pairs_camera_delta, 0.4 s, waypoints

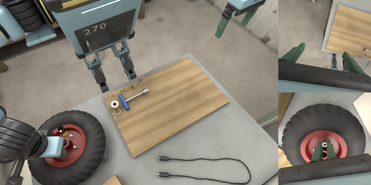R -257 196 508, 5 49 87, -100 5 3, 12. L 321 -225 544, 3 49 87, -87 44 -21, 110. Base. Camera 620, -3 -49 -87

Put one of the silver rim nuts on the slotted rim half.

R: position x=+1 y=+0 z=+2 rotation rx=-0.1 ry=-0.2 rz=-0.5 grip=-12
